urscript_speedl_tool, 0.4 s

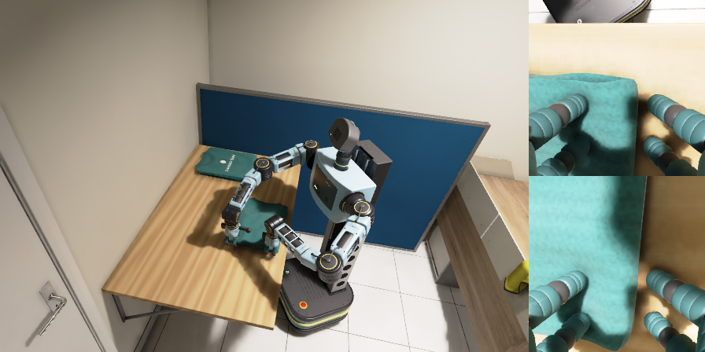R -56 1233 1035, 4 98 20, -18 20 -96, 43, tips 19 -30 131, 19 29 131, -19 30 131, -19 -30 131. L 133 1233 993, 4 98 21, -18 21 -96, 43, tips 19 30 131, 19 -30 131, -19 -30 131, -19 29 131. Base. Camera 1259, 5 62 78, 100 -8 0

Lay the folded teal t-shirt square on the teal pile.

speedl(in_tool([0.000, 0.003, 0.012, 0.00, 0.00, 0.00]), a=5) # right
rq_move(155) # right
set_thumb([0.000, 0.000, 0.000]) # right
set_index([0.000, 0.000, 0.000]) # right
set_middle([0.000, 0.000, 0.000]) # right
set_ring([0.000, 0.000, 0.000]) # right
speedl(in_tool([0.001, 0.004, 0.010, 0.00, 0.00, 0.00]), a=5) # left
rq_move(155) # left
set_thumb([0.000, 0.000, 0.000]) # left
set_index([0.000, 0.000, 0.000]) # left
set_middle([0.000, 0.000, 0.000]) # left
set_ring([0.000, 0.000, 0.000]) # left
set_base([0.000, 0.000, 0.000])
